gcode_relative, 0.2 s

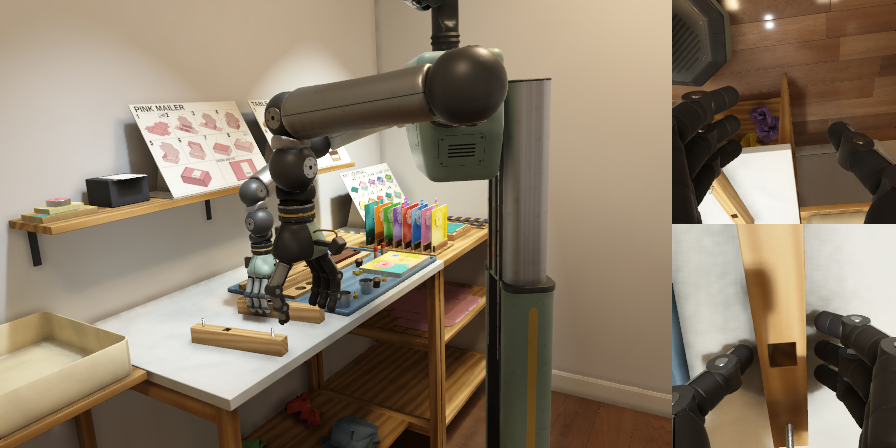R 532 -131 34, -1 2 -100, 40 92 2, 46, tips 0 -32 145, 23 31 147, 0 31 147, -23 31 147. L 375 434 236, 0 0 -100, 70 71 0, 66, tips 0 43 145, 23 -41 147, 0 -41 147, -23 -41 147. Base. Camera 291 1284 560, 3 -98 -21, -100 -1 -6

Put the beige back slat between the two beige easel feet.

T1 G91 G1 X0.2 Y0.2 Z3.3 A0.0 B0.0 C0.0 S46.1
T2 G91 G1 X0.0 Y0.0 Z0.0 A0.0 B0.0 C0.0 S65.9
